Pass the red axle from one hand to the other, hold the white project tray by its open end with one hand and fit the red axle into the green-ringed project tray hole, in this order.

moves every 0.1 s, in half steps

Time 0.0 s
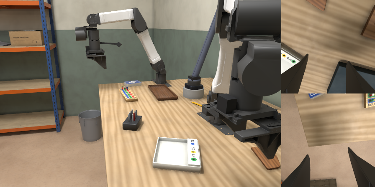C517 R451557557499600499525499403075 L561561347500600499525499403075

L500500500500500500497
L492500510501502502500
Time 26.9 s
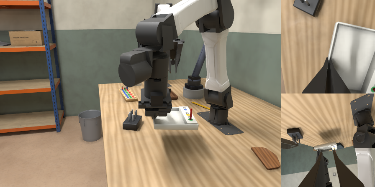C517 R537543469503562422600494500020 L510566394496599514600505495002

L512504398499530496500
L509524424499524496500
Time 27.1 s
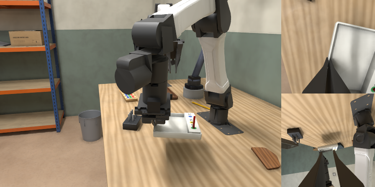C517 R537543469503562422600494500020 L510566387498599514599504488002

L508544454501516497500
L507560481
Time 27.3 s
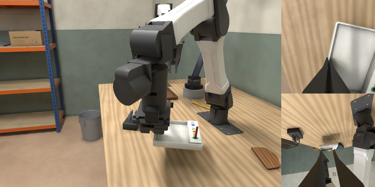C517 R537543469503562422600494500020 L511571381499599514598504481002

L506564494
L506560501
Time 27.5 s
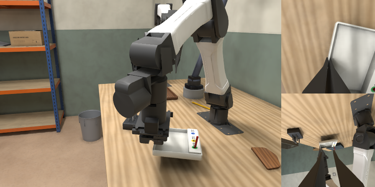C517 R537543469503562422600494500020 L511577381499599514598504481002

L505552504
L504540502
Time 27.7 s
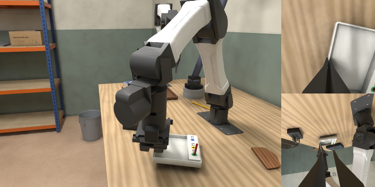C517 R537543469503562422600494500020 L511582381499599514598504481002

L504528502
L503518501
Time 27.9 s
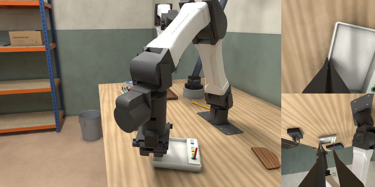C517 R537543469503562422600494500020 L511584381499599514598504481002

L504512502
hold
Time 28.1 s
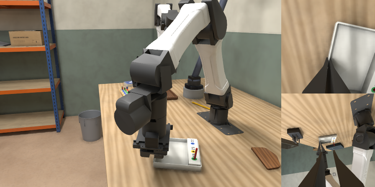C517 R537543469503562422600494500020 L511584381500599515598503481002

hold
L501504497
hold
L499504498500502500516
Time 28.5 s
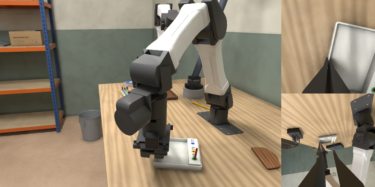C517 R537543469503562422600494500020 L511585381500599515598503481002

hold
hold
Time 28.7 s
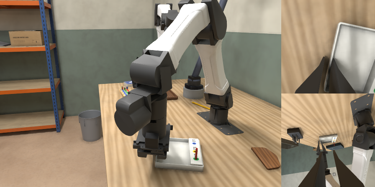C517 R537543469503562422600494500020 L511585381500599516598503481018

L499504496497500499500
L499502496
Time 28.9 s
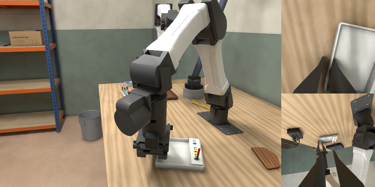C517 R537543469503562422600494500020 L511585381500599515598503481018

L499492496
L501478497
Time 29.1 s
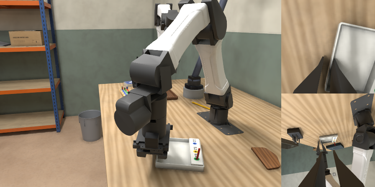C517 R537543469503562422600494500020 L511584381500599515598503481018

L499454498
L499434498
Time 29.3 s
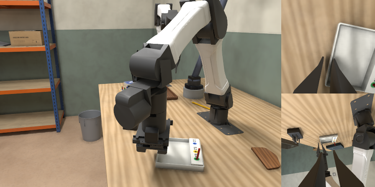C517 R537543469503562422600494500020 L511579381499599515598503481018

L501426497
L502430499
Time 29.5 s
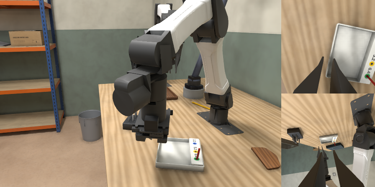C517 R537543469503562422600494500020 L511572381499599515598503481018

L503446501
L502462499
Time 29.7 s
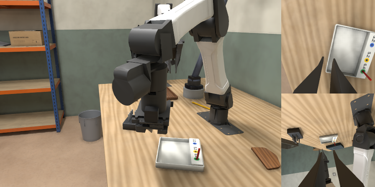C517 R537543469503562422600494500020 L511568381500599515598503481018

L502480499
hold
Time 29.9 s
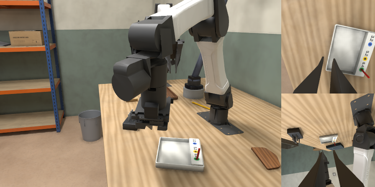C517 R537543469503562422600494500020 L511567381499599515598503481018

hold
hold
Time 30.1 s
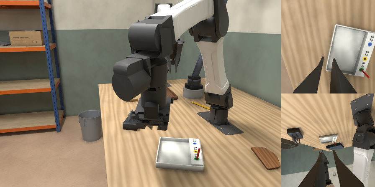C517 R537543469503562422600494500020 L511566381500599515598503481018

hold
hold
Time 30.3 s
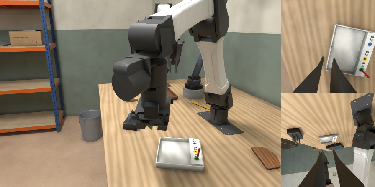C517 R537543469503562422600494500020 L511566381500599515598503481018

hold
hold
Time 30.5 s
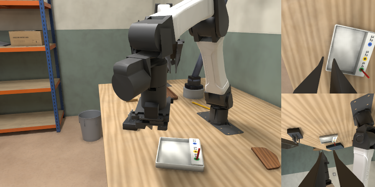C517 R537543469503562422600494500020 L511566381500599515598503481018

hold
hold
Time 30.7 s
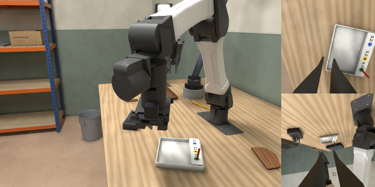C517 R537543469503562422600494500020 L511566381500599515598503481018

done
